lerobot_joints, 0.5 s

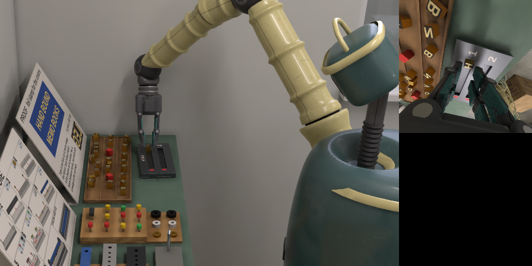R joints 147 19 -24 97 14 -62 33, 662 -506 52, -12 34 -93, -95 -33 0, 24. Torso joints 444. Base. Camera 214 1326 997, 14 -89 -43, -98 -18 5
{"j1.pos": 146.5, "j2.pos": 19.1, "j3.pos": -23.9, "j4.pos": 96.5, "j5.pos": 13.7, "j6.pos": -62.4, "j7.pos": 32.8, "grip.pos": 22, "t1.pos": 443.5, "forward.pos": 0.0, "left.pos": 0.0, "turn_left.pos": 0.0}

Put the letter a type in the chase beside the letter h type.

{"j1.pos": 146.3, "j2.pos": 19.6, "j3.pos": -21.3, "j4.pos": 92.8, "j5.pos": 7.2, "j6.pos": -68.2, "j7.pos": 24.0, "grip.pos": 22, "t1.pos": 443.5, "forward.pos": 0.0, "left.pos": 0.0, "turn_left.pos": 0.0}
